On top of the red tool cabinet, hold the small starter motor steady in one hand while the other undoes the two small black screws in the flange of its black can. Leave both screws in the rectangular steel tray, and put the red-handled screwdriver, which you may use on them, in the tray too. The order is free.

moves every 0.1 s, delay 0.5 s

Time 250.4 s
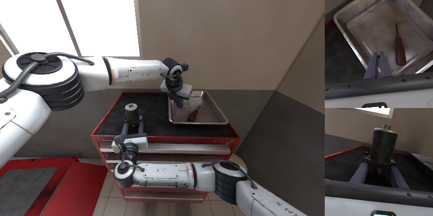C534 R462589358489501599599495511055e544584285 L523584377526585546587500451008e449520298

L500503500500500500512
hold
hold
hold
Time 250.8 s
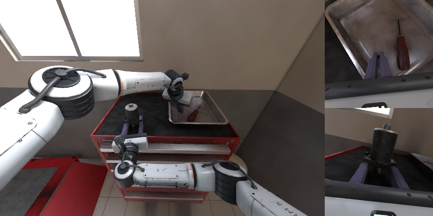C534 R462589358489501599599495511055e544584285 L525592378526585547587500451008e451524299

hold
L500500500
hold
hold
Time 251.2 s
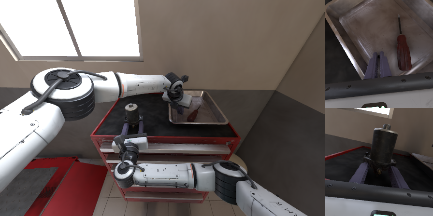C534 R462589358489501599599495511055e544584285 L525593379526584547587500451008e451524299

L500494498
L499487497
L496478495499499500500
L493471493498496499500
L485469491497489498500
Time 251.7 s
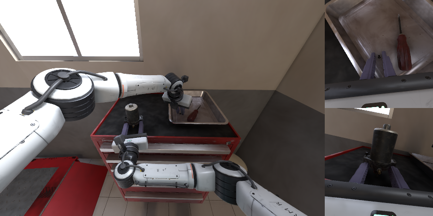C534 R462589358489501599599495511055e544584285 L524594379526585547587500451020e451525299

L478472489494482497500
L472475487491475495500
L468477486489470494500
L466478486488468494500
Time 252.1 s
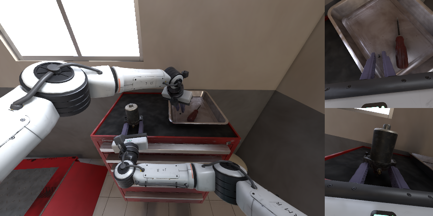C534 R462589358489501599599495511055e544584285 L523585377525585546588499453020e448519298

L466478485488468494500
L466478485489467494500e491483491
L467479485489467494500e492484491
L467479485488468494500
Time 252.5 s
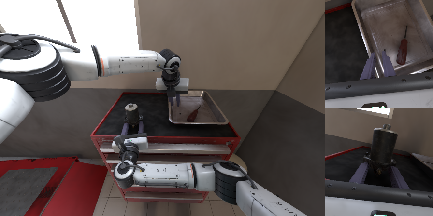C534 R462589358489501599599495511055e544584285 L511573371515589543599489488020e443509295

L467480485488469494500
L464482486489470494500
L462485487490471494500
L459489489490472495500
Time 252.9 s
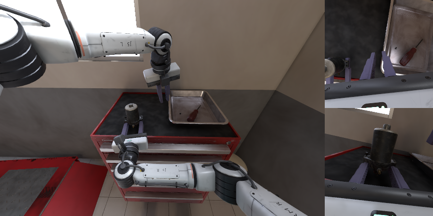C534 R462589358489501599599495511055e544584285 L496564365506594533590481539020e438502291

L458493490490473495500
L456496491490474495500
L455498491491475496500
L460502492492478496500
